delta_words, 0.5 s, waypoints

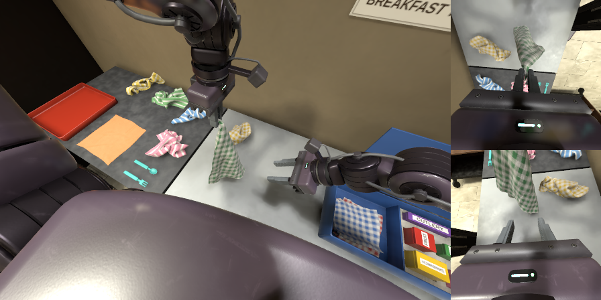R 156 441 194, -61 73 32, 47 0 88, 51. L -25 293 272, 0 100 1, -47 1 -88, 8. Base. Head 20 58. Camera 663, 0 85 53, 100 0 0

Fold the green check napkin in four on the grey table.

R left 1 up 9 away 2 tipaway 4 tipleft 7 L right 14 up 83 away 6 tipaway 0 close 4 B500500500
